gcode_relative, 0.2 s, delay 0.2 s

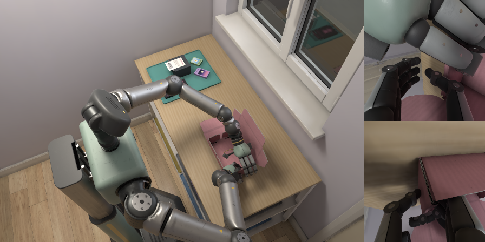R 547 -114 803, 58 23 -78, -12 97 20, 7, tips 0 -15 144, 23 10 145, 0 10 146, -23 9 145. L 586 -149 856, 1 -81 -59, 13 59 -80, 9, tips 0 10 142, 23 -17 146, 0 -17 146, -23 -17 147. Base. Camera 140 -598 2202, 16 53 -83, 92 -39 -7

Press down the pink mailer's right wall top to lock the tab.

T1 G91 G1 X-0.4 Y0.5 Z0.8 A0.0 B0.0 C0.0 S0.0
T1 M100 (thumb) 0.0 0.7 1.0
T1 M100 (index) 0.0 -1.6 0.0
T1 M100 (middle) 0.0 -1.4 0.3
T1 M100 (ring) 0.0 -2.1 -0.1
T2 G91 G1 X-1.3 Y0.3 Z0.6 A0.0 B0.0 C0.0 S40.9
T2 M100 (thumb) 0.0 -1.4 0.4
M100 (base) 0.4 -0.1 0.0
